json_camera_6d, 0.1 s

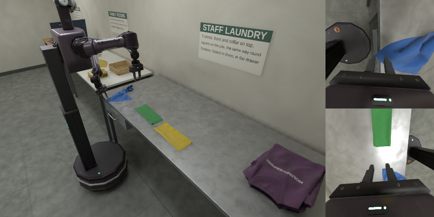R -216 -254 1582, 3 84 54, -81 34 -49, 34. L -557 -105 1800, 25 75 62, 82 -50 27, 24. Base. Camera 1693, -4 -84 -54
{"right": {"position": [-0.216, -0.254, 1.582], "rotation": [0.592, 0.414, -0.691, -0.805, 0.340, -0.486], "gripper": 0.034}, "left": {"position": [-0.557, -0.105, 1.800], "rotation": [-0.515, -0.436, 0.738, 0.819, -0.505, 0.274], "gripper": 0.024}, "base": [0.000, 0.000, 0.000]}

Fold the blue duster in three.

{"right": {"position": [-0.216, -0.254, 1.582], "rotation": [0.593, 0.415, -0.690, -0.805, 0.341, -0.486], "gripper": 0.034}, "left": {"position": [-0.565, -0.104, 1.796], "rotation": [-0.485, -0.454, 0.748, 0.809, -0.557, 0.187], "gripper": 0.024}, "base": [0.000, 0.000, 0.000]}
